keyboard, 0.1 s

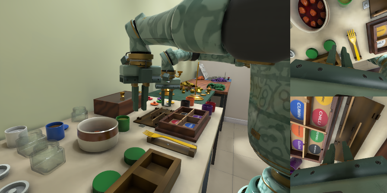R 107 189 689, 1 100 0, -100 1 1, 22. L -12 130 429, 0 100 0, 91 0 41, 15. Base. Camera 265, 1 22 97, 100 -3 0

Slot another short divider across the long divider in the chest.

R> a5 w4 e4
